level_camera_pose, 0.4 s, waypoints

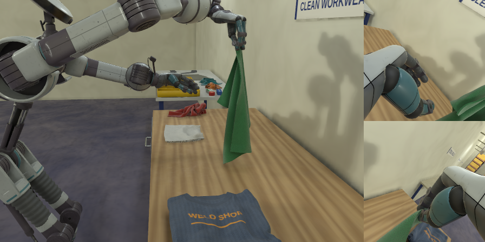R 231 76 1300, 18 94 -30, 47 -35 -81, 0, tips 21 48 154, 31 64 155, 6 63 154. L 46 281 1439, 82 41 -41, -45 0 -89, 42, tips 22 -26 153, 30 -89 155, 6 -89 154. Base. Camera 1417, 0 29 96, 100 0 0
R558519575518594470547465419000t500500500i500500500m500500500 L512570610582541459455500411042t500500500i500500500m500500500 B500500500

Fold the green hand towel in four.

R558519574515594468539465415000t504529488i498479491m501493496 L512570608582541461457500410043i500499500
